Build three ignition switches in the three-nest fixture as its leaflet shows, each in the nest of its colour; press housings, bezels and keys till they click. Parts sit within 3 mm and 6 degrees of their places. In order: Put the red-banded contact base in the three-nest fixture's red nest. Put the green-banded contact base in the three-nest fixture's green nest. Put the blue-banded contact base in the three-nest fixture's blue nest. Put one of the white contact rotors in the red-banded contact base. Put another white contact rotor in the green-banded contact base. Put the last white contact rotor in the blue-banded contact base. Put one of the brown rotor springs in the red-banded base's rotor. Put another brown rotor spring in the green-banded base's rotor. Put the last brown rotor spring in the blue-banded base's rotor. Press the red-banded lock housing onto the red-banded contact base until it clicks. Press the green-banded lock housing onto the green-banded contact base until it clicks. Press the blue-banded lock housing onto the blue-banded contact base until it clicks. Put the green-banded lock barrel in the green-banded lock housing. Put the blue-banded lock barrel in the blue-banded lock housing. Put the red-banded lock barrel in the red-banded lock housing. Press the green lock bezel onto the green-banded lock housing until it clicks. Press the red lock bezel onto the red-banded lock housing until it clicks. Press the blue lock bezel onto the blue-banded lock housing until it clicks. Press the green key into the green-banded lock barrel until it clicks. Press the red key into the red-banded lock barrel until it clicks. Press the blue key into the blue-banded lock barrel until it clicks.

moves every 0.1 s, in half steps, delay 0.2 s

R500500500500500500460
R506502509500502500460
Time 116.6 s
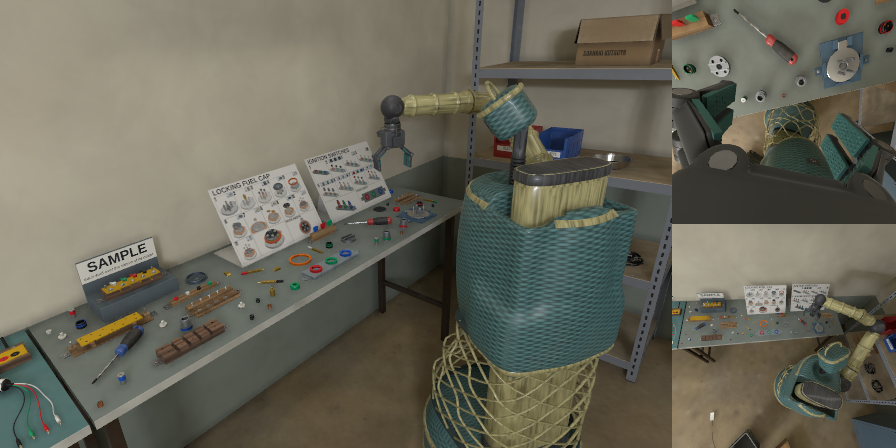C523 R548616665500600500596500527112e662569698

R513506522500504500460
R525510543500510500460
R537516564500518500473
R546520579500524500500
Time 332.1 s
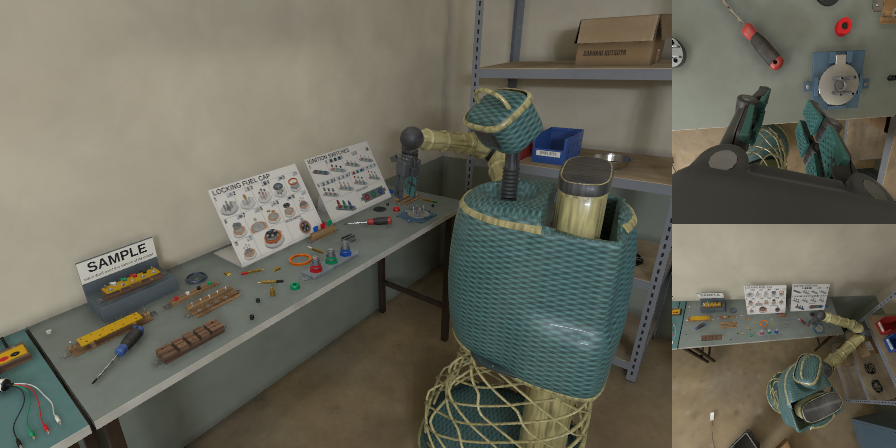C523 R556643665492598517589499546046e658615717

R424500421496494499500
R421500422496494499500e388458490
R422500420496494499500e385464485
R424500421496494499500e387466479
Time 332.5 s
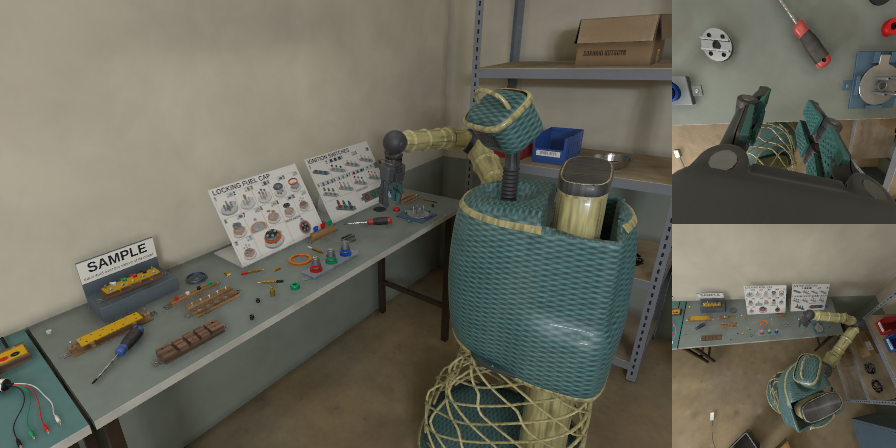C523 R539643647493599514587499549046e633604715

R422502420496494499500e389468473
R421500422496496499500e391474469
R423500423496496499500
R423502423496494499500
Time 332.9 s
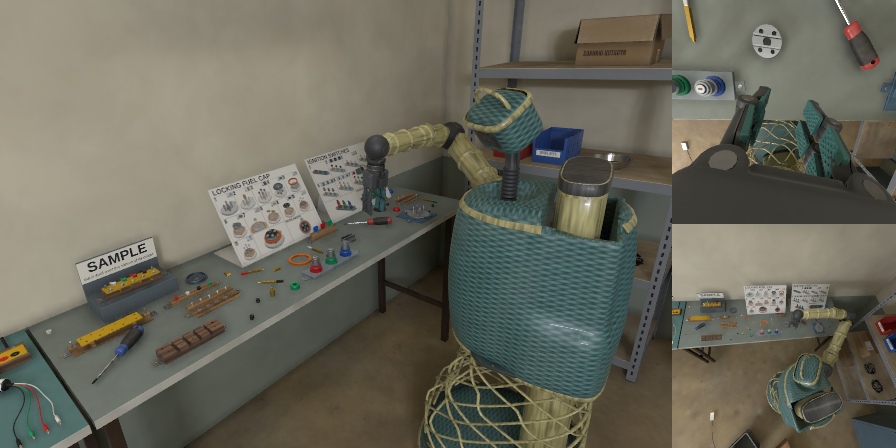C523 R522643630495599511585499552046e608597709

R423502423496494499500
R421500422496494499500
R423500423496494499500e405492450
R423500423496494499500e406500448
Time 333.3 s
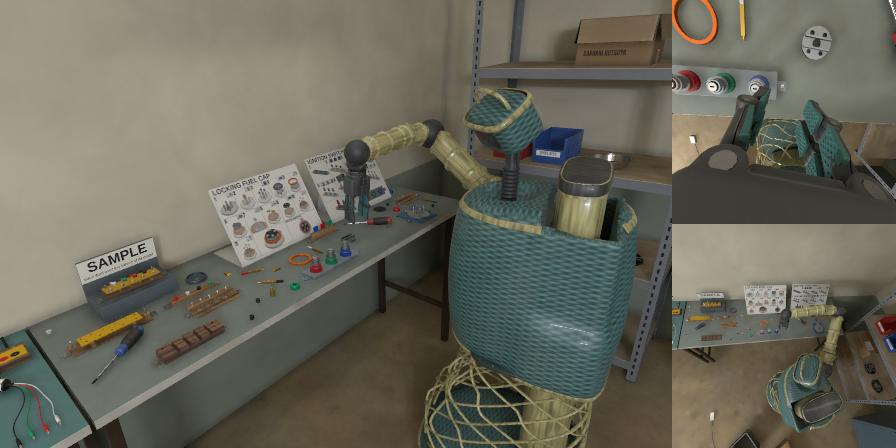C523 R505643613496600508583499556046e585592698

R423502423496494499500
R421504422494494501500
R421506422
R423508423497496500500
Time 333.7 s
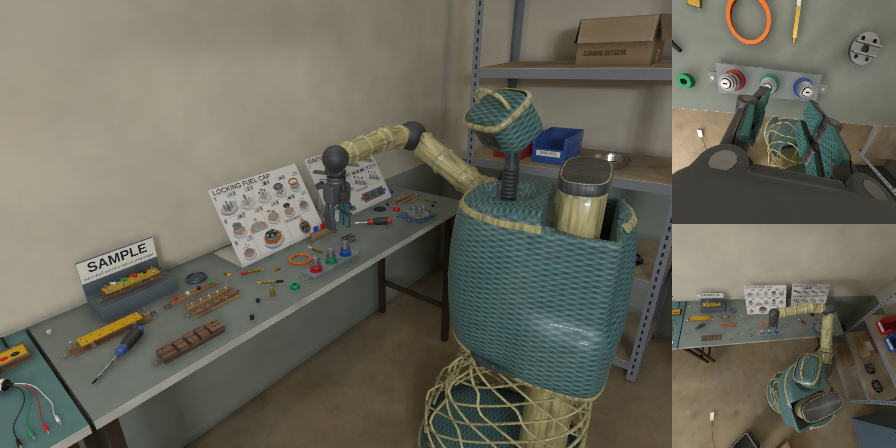C523 R490643598498600505581499559046e569591689

R421512422496494499500
R421516425
R423522426497496500500e426520428
R425530427497496500500e429530431
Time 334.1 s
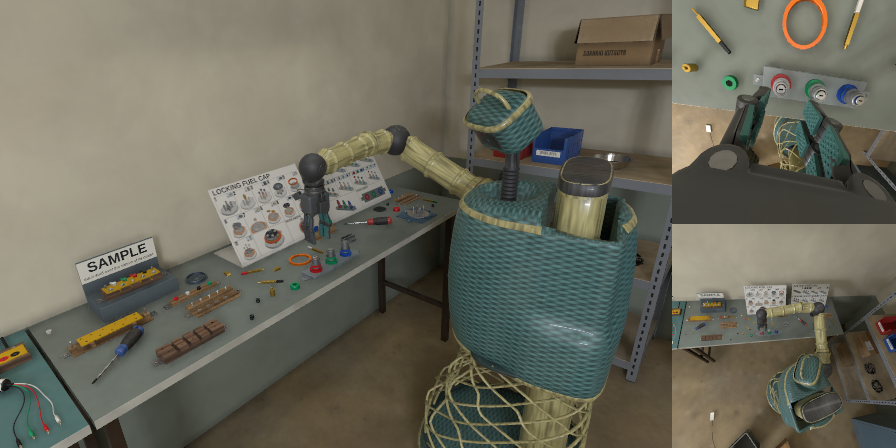C523 R471646578499600502578499562046e547592669

R428540429497496500500e437530431
R442550445
R458556459499498502500
R474552478
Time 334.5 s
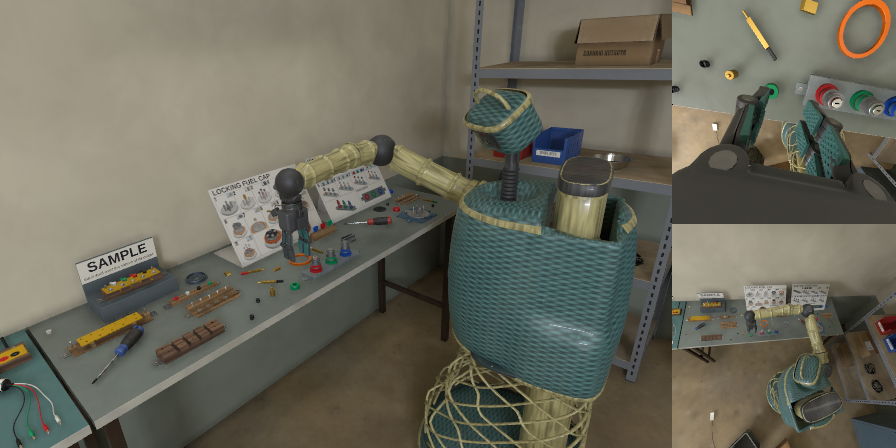C523 R456654563501600501577499564046e533598654

R489540492499498502500
R498528499
R500518500
R498510499
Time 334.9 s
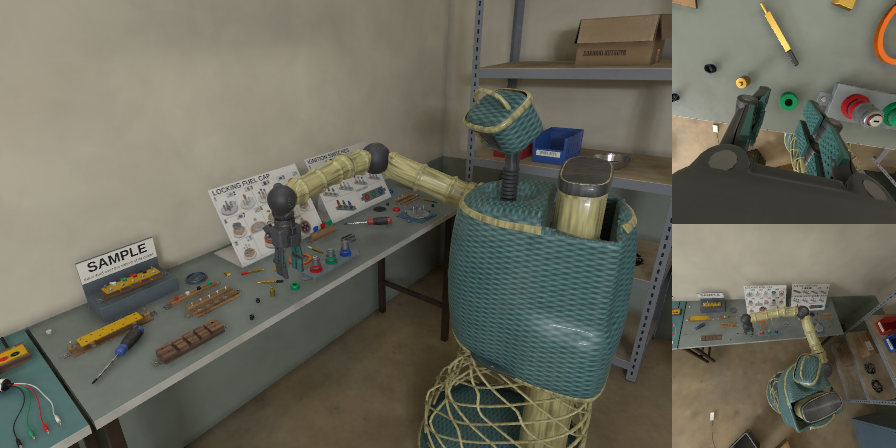C523 R453664560500600501576499565046e529603651

R500502500
R500500503
hold
hold
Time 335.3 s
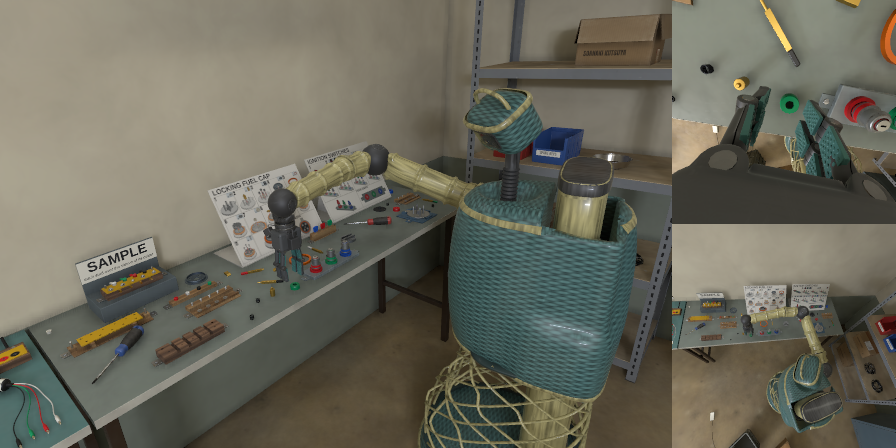C523 R453665560500600500576500565046e529604651

hold
R506506502
R514516505
R512530504
R506538502
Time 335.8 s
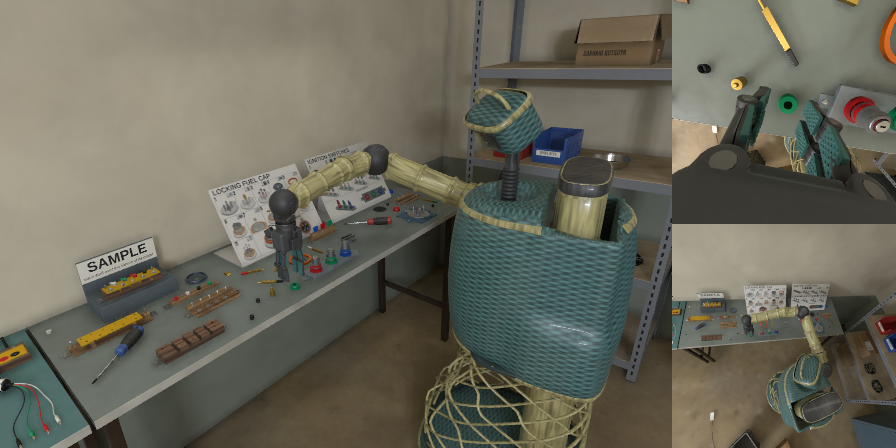C523 R454667560500600500576500565046e530604653

R503538500498500499500
R502530501
R499520502
R500514500
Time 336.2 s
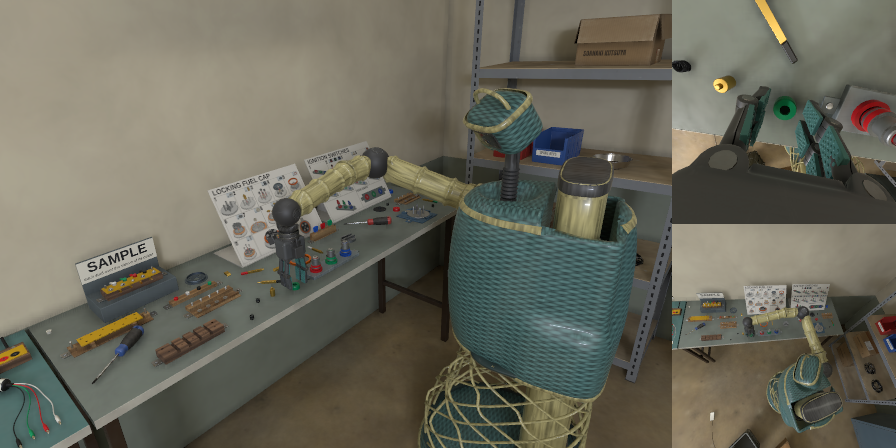C523 R455675561500600500576500565046e529608654

hold
hold
hold
R498500499500500500473
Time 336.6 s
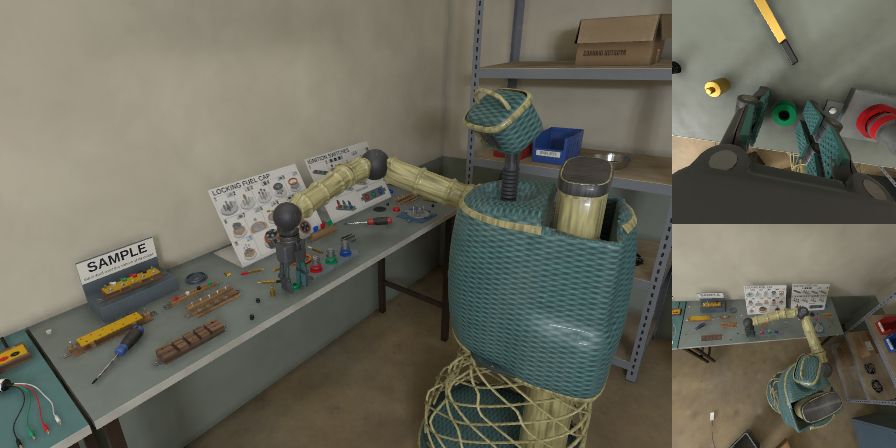C523 R455676561500600500576500565046e529609654

hold
hold
hold
hold
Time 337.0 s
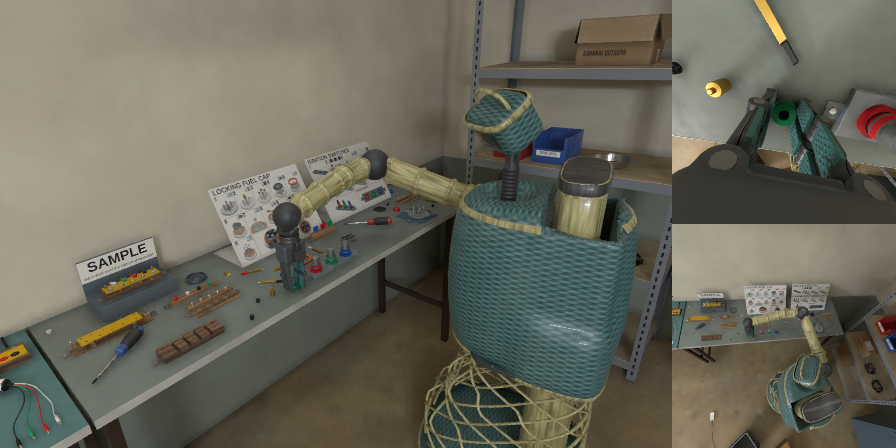C523 R455676561500600500576500565029e529609654

hold
R500482500
R502462501
R508440509
R515426521
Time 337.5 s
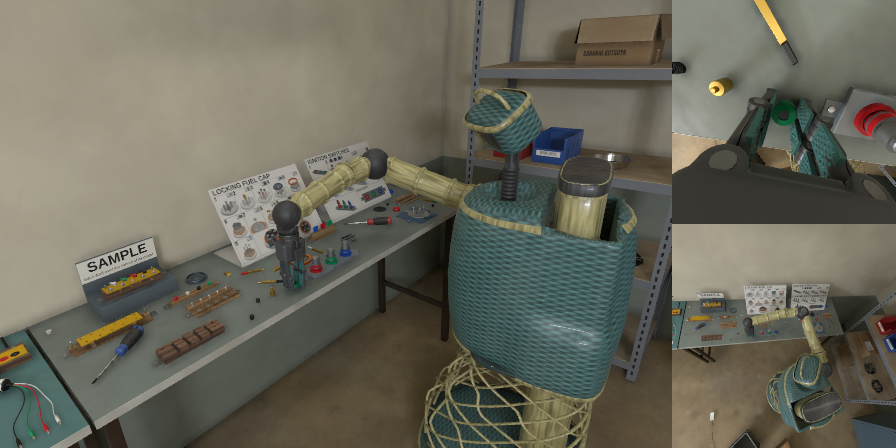C523 R455672561500600500576500565029e529607654

R529426541
R542436561
R551456575
R558478580
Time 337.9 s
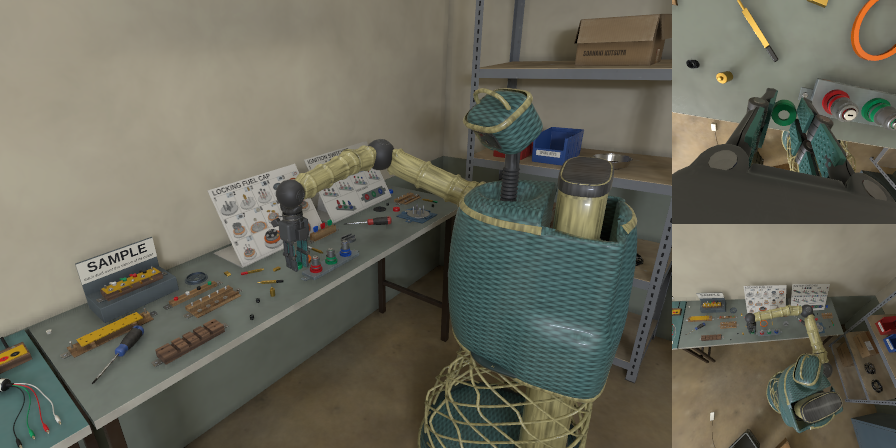C523 R459659568500600500576500565029e534601658

R560492584
R559500585e564510575
R552508578
R544512565
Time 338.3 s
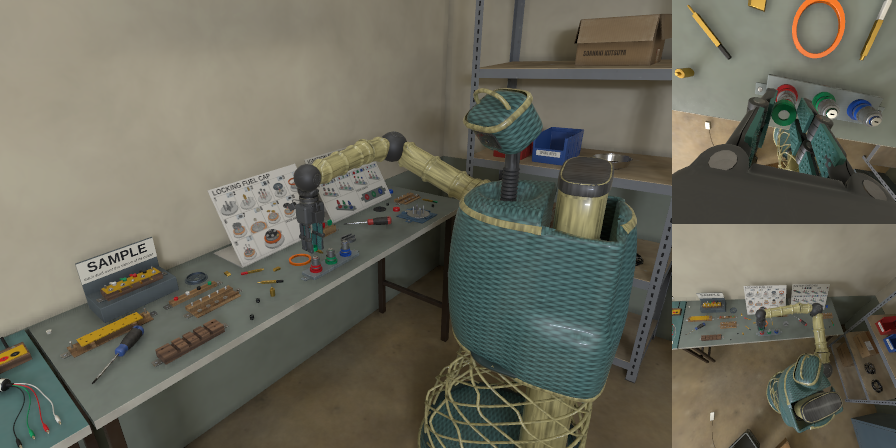C523 R474654588499600500576501565029e552599679

R533512547
R522512531
R513514517
R505514506
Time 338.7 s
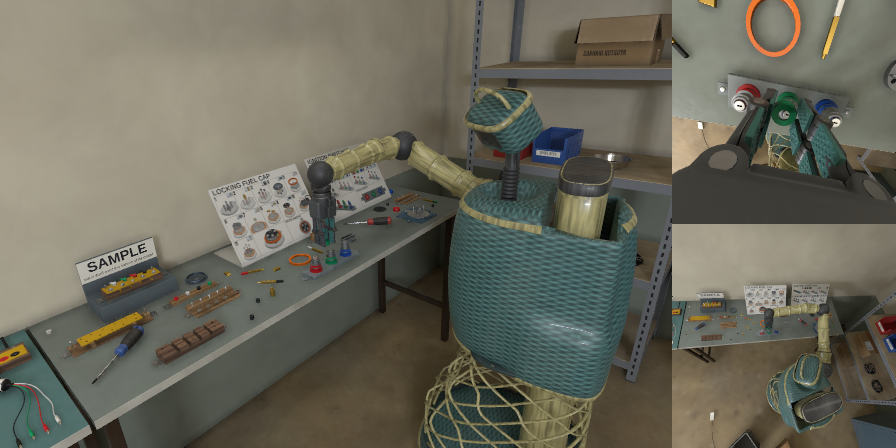C523 R481656598500600500576500565029e560600687

R502508501
hold
hold
R502500497
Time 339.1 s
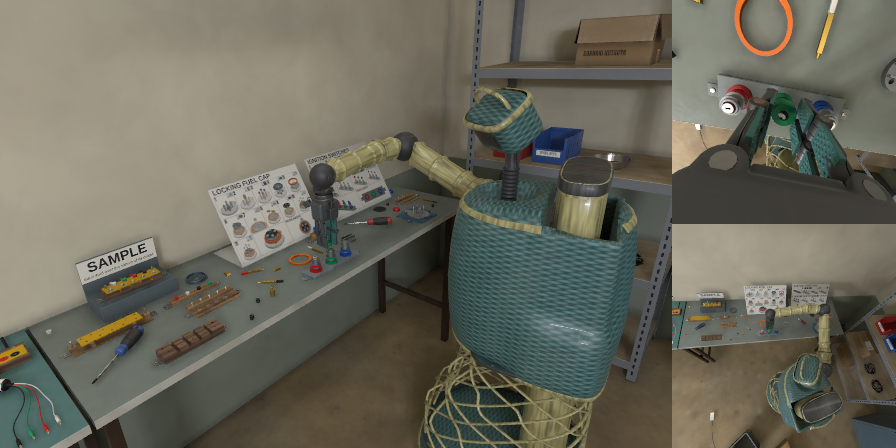C523 R482658600500600500576500565029e562601689

R505502494
R504502491
R506502489
R507502490
R506502492
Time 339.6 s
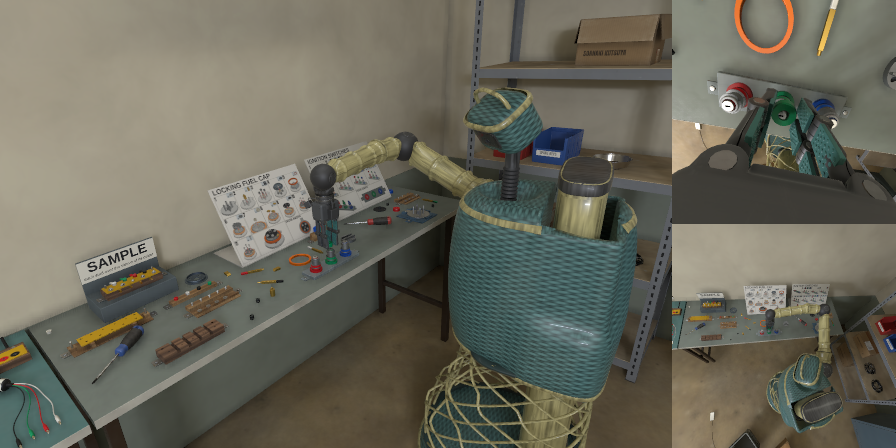C523 R483659599500600500576500565029e562601688

R505504494
R505508494
R504510498
R502510501
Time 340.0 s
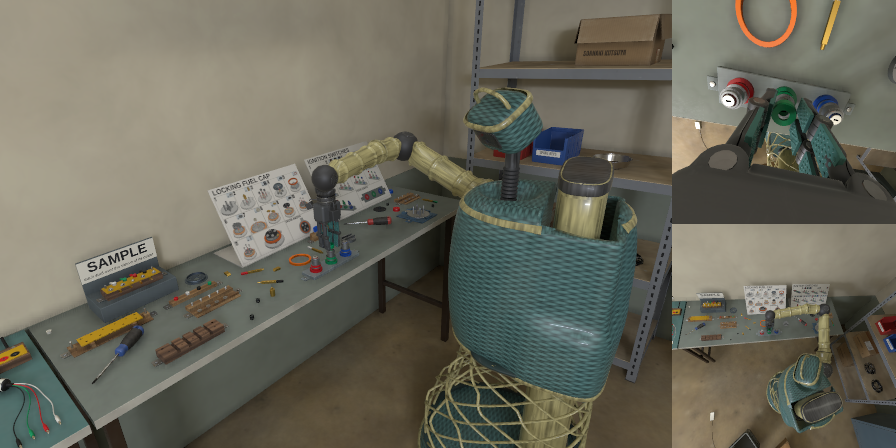C523 R484659597500600500576500565029e561601688

R500510500
R500510497
R501510498
R500510500
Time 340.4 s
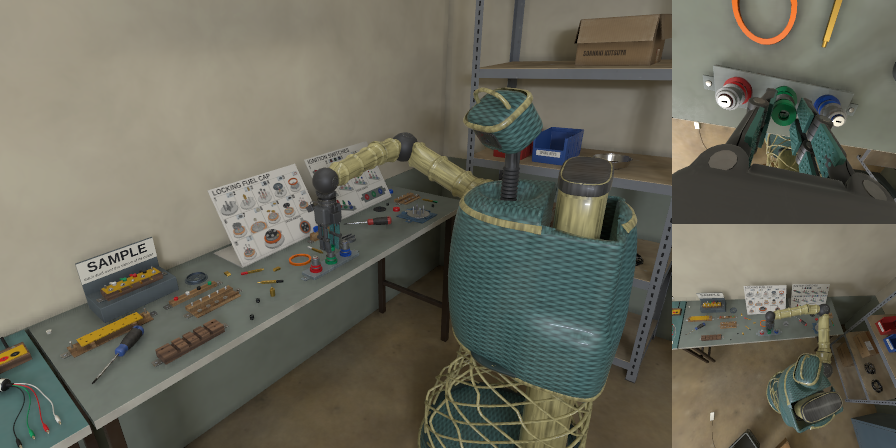C523 R484662597500600500576500565029e561602688

R500514500
R500518500
R500522500
R500526500
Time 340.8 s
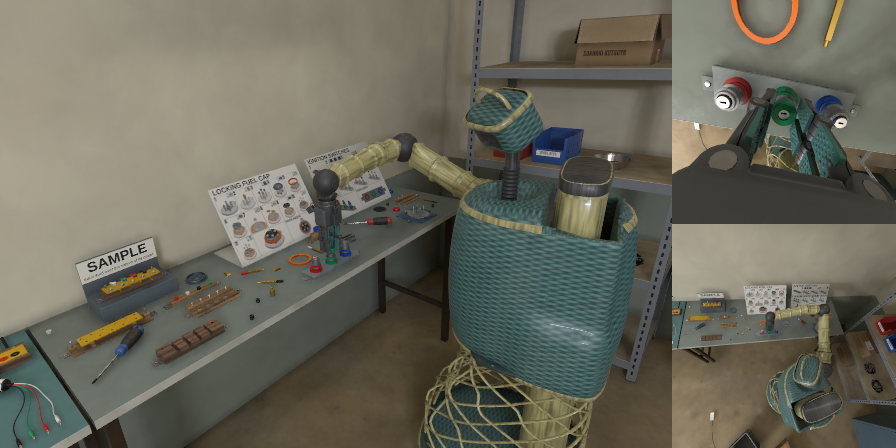C523 R484663597500600500576500565029e561603689

R500500500
hold
hold
hold
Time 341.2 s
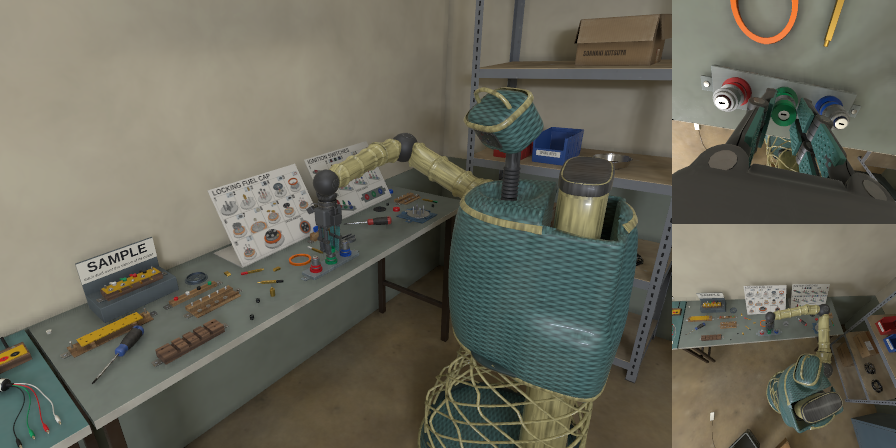C523 R484663597500600500576500565029e561602689

R498500499
hold
R500500500500500500513
hold
hold
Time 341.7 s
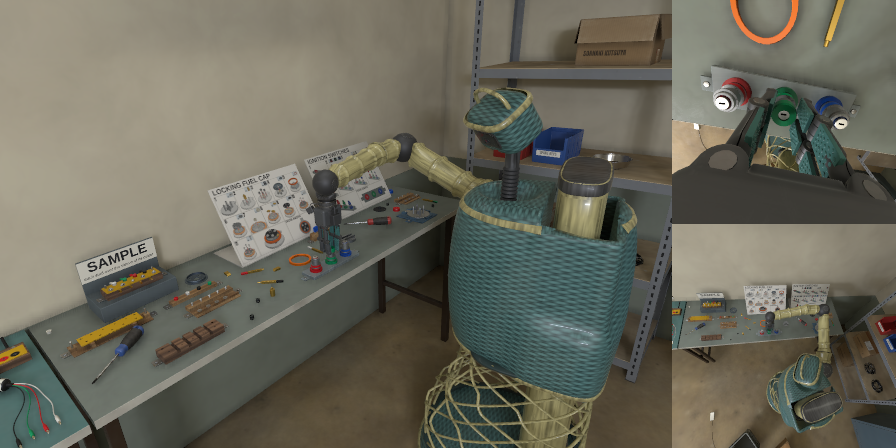C523 R484663597500600500576500565029e561603688

hold
hold
hold
R500480500500500500504
R504462505
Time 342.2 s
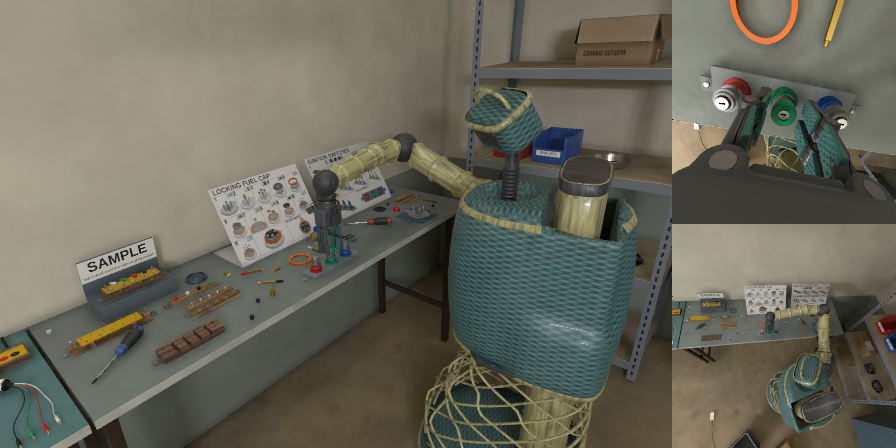C523 R484663597500600500576500565042e561603689

R520454530500498500500
R536458559
R550470581500498500500
R555482590500496500500
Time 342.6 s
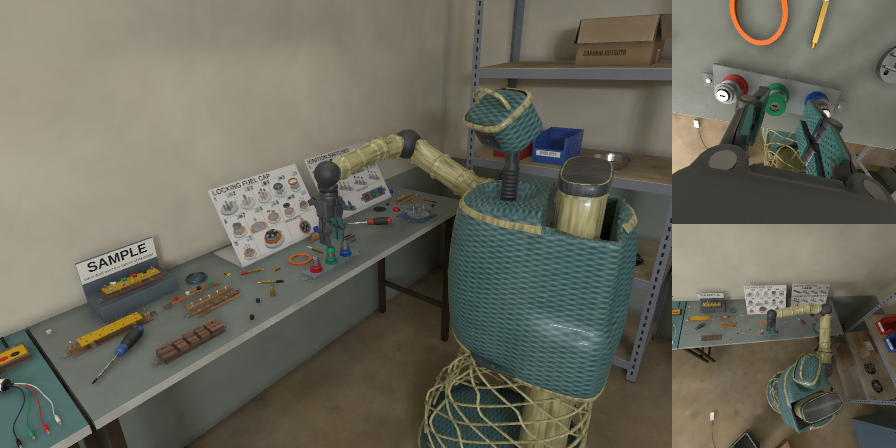C523 R488654604500600500575500566046e569599692

R558490593500494500500e592522558
R559496595500494500500
R559500595501494498500
R557498594501494498500
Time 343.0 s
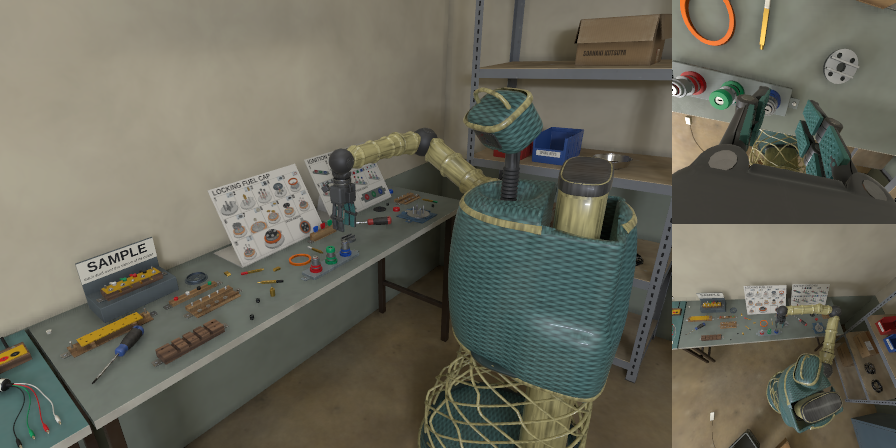C523 R501652624499600499573501569046e589603705

R557498594501494498500
R559500595501494498500e597530534
R557500594501494498500e595534530
R556500593501492498500e592532523
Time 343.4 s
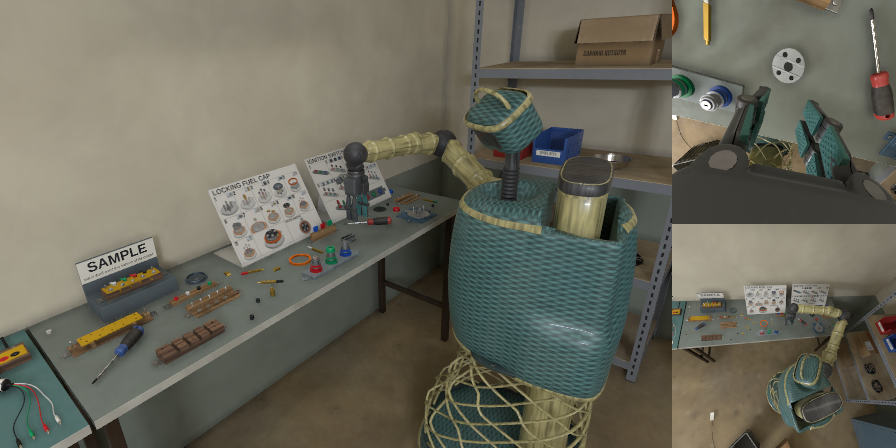C523 R514652645500600499569501572046e611608714

R557500594501492498500
R557500594501494498500
R557500594502494501500
R557500594502492501500
